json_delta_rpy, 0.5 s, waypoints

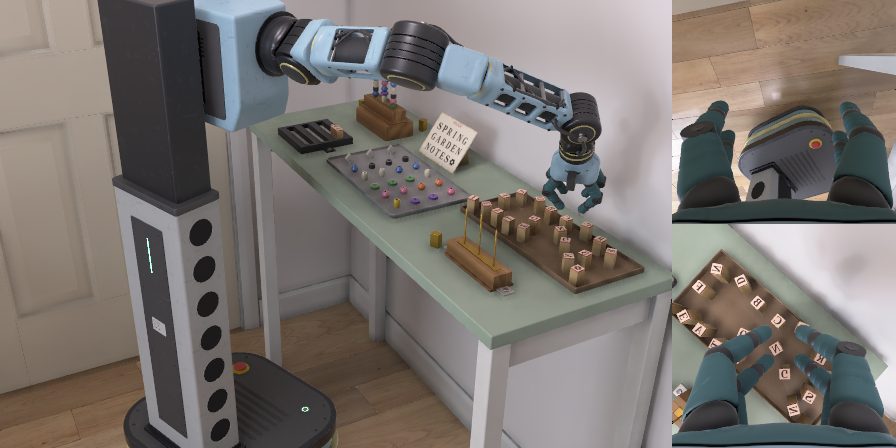R 349 -646 923, 44 18 -88, 37 -93 0, 24, tips 19 -20 131, 19 20 131, -19 20 131, -19 -20 131. L 145 377 465, 0 0 -100, 87 -49 0, 112, tips 19 66 131, 19 -66 131, -19 -66 131, -19 66 131. Base. Camera -977 -1303 1626, 64 61 -47, 69 -73 -1

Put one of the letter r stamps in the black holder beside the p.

{"right": {"position": {"x": -11.5, "y": -95.0, "z": -31.9}, "rotation": {"roll": -0.2, "pitch": 0.6, "yaw": -6.5}, "index": {"index_x": 0.0, "index_y": 0.0, "index_z": -0.1}, "middle": {"middle_x": 0.0, "middle_y": -0.4, "middle_z": -0.1}, "ring": {"ring_x": 0.0, "ring_y": -0.1, "ring_z": 0.0}}, "base": {"forward": 0.0, "left": -0.1, "turn_left": 0.0}}
